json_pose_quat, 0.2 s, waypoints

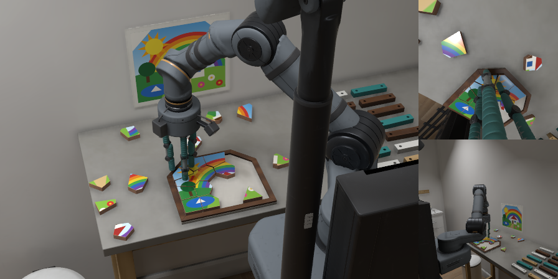R 488 245 816, 0 0 -100, 100 -5 0, 42. Base. Camera -728 488 1947, 74 -19 -64, -27 -96 -2
{"arm": {"position": [0.488, 0.245, 0.816], "rotation": [0.001, -0.723, -0.691, -0.001], "gripper": 0.042}, "base": [0.000, 0.000, 0.000]}

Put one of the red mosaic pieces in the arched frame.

{"arm": {"position": [0.489, 0.244, 0.829], "rotation": [0.001, -0.725, -0.689, -0.001]}}
